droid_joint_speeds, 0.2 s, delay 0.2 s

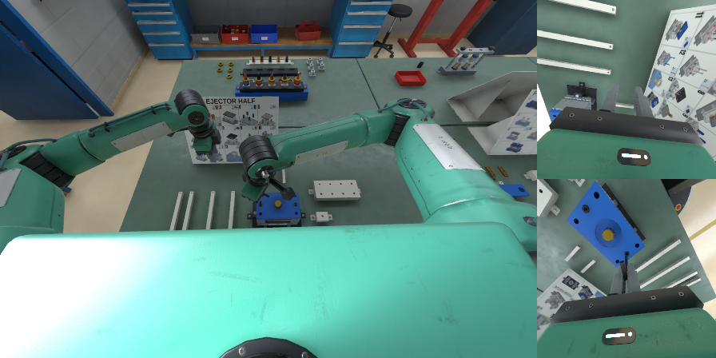R joints 74 16 -93 125 -108 91 49, 351 19 222, 1 2 -100, -86 51 1, 5. L joints 63 44 -74 113 71 -94 154, 520 188 213, 1 0 -100, 100 -2 1, 30. Torso joints 823. Base. Head -2 61. Camera 121 -1 745, 48 -1 -88, -3 -100 0

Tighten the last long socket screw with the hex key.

[0.15, 0.15, -0.14, 0.13, 0.06, -0.16, -1.88, 1.00, 0.00, 0.00, 0.00, 0.00, 0.00, 0.00, 0.00, 0.73, 0.000, 0.000, 0.000, 0.00, 0.00, 0.00]
